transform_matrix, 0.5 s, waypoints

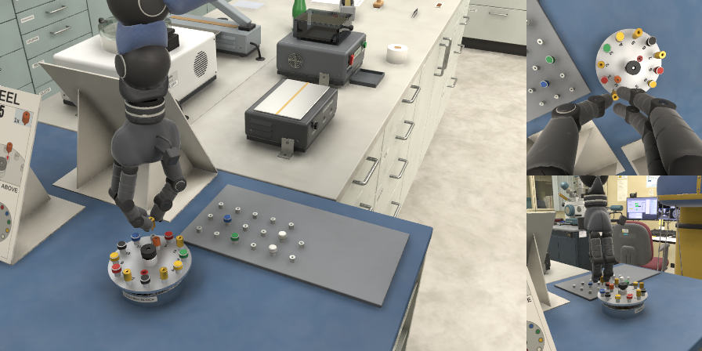R 909 28 101, 5 8 -100, 57 82 9, 2, tips 0 -13 177, 15 13 178, -15 9 177. Base. Camera 490 668 659, 27 -79 -55, -95 -32 0
matrix: -0.819 0.572 0.047 0.909 0.574 0.815 0.076 0.028 0.005 0.089 -0.996 0.101; gripper: 0.002; thumb: 0.000 -0.013 0.177; index: 0.015 0.013 0.178; middle: -0.015 0.009 0.177
base: 0.000 0.000 0.000

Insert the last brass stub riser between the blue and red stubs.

matrix: -0.820 0.569 0.054 0.909 0.572 0.817 0.078 0.027 0.000 0.094 -0.996 0.094; gripper: 0.000; thumb: 0.000 -0.011 0.176; index: 0.015 0.008 0.177
